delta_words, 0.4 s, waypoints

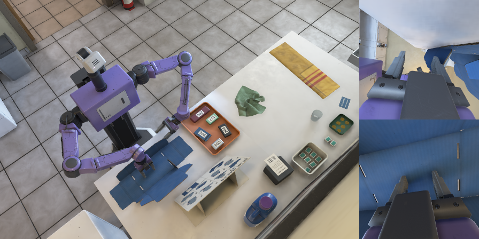R -319 1618 556, 17 96 -21, -77 0 -64, 60. L -251 1591 785, -73 43 -53, 58 -1 -82, 65. Base. Camera 1637, -7 87 49, 100 8 0

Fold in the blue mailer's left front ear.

R down 11 tipaway 1 close 1 L right 9 down 5 near 44 tipnear 2 ccw 2 tipleft 3 open 1 B500500500
